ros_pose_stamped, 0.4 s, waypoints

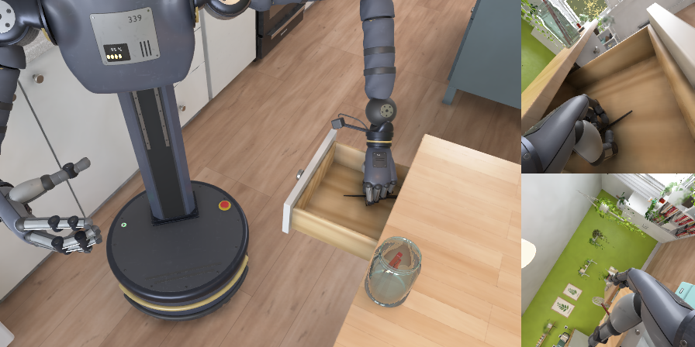R 575 -71 417, -6 98 16, 100 6 3, 96, tips 15 -12 123, 21 106 124, 4 106 125, -13 107 122, -28 104 102. L 382 501 -4, 7 -2 -100, -96 28 -7, 6, tips 18 -32 106, 18 -62 109, 6 -43 74, -10 -40 66, -22 -39 60. Camera 1013 69 905, -64 16 -75, 24 97 0
right_pose: {position: {x: 0.5751, y: -0.0714, z: 0.4169}, orientation: {x: -0.436, y: -0.478, z: -0.531, w: 0.547}}
right_gripper: {position: 0.0960}
right_thumb: {thumb_x: 0.0149, thumb_y: -0.0120, thumb_z: 0.1231}
right_index: {index_x: 0.0211, index_y: 0.1056, index_z: 0.1242}
right_middle: {middle_x: 0.0039, middle_y: 0.1063, middle_z: 0.1253}
right_ring: {ring_x: -0.0125, ring_y: 0.1067, ring_z: 0.1216}
right_little: {little_x: -0.0281, little_y: 0.1044, little_z: 0.1022}
left_pose: {position: {x: 0.3816, y: 0.5009, z: -0.0039}, orientation: {x: -0.600, y: 0.799, z: -0.030, w: 0.022}}
left_gripper: {position: 0.0056}
left_thumb: {thumb_x: 0.0176, thumb_y: -0.0319, thumb_z: 0.1061}
left_index: {index_x: 0.0181, index_y: -0.0617, index_z: 0.1085}
left_middle: {middle_x: 0.0061, middle_y: -0.0433, middle_z: 0.0743}
left_ring: {ring_x: -0.0101, ring_y: -0.0401, ring_z: 0.0662}
left_little: {little_x: -0.0216, little_y: -0.0391, little_z: 0.0600}

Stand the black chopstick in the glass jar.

right_pose: {position: {x: 0.5759, y: -0.0712, z: 0.4167}, orientation: {x: -0.437, y: -0.478, z: -0.531, w: 0.547}}
left_pose: {position: {x: 0.3829, y: 0.5006, z: -0.0052}, orientation: {x: -0.600, y: 0.799, z: -0.031, w: 0.022}}
left_gripper: {position: 0.0002}
left_thumb: {thumb_x: 0.0177, thumb_y: -0.0354, thumb_z: 0.1061}
left_index: {index_x: 0.0193, index_y: -0.0542, index_z: 0.1074}
left_middle: {middle_x: 0.0054, middle_y: -0.0436, middle_z: 0.0743}
left_little: {little_x: -0.0214, little_y: -0.0391, little_z: 0.0602}
